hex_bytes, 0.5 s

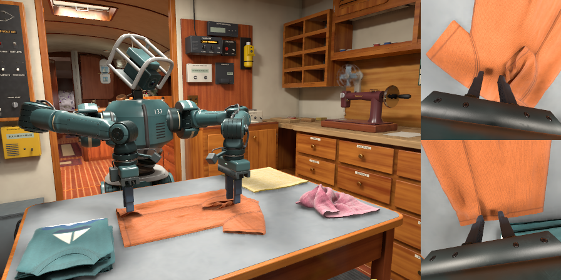R -239 311 787, 0 100 -1, 43 0 -90, 32. L 63 314 842, -1 100 0, -45 0 89, 32. Base. Camera 1165, 0 16 99, 100 2 0

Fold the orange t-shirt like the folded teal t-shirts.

800800800800800800B64800800800800800800B5990E7DC7F7
